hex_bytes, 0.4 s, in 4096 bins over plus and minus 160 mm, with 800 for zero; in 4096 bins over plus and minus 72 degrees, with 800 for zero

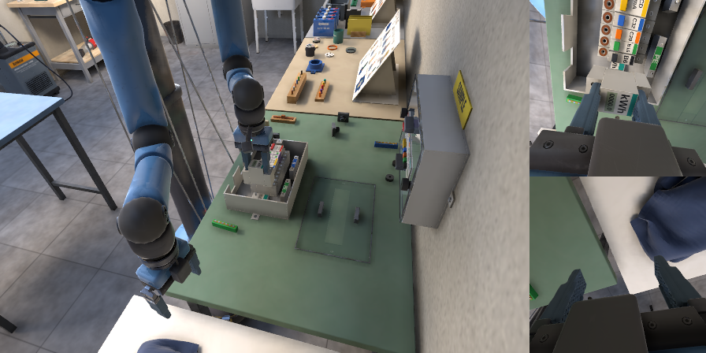R -231 606 338, 0 100 0, -45 0 -89, 94. L -71 585 699, 0 100 0, 96 0 -29, 44. Base. Camera 738, -6 67 74, 100 8 0

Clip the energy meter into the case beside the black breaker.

80080080080080080000081980394880080080DA86800800800
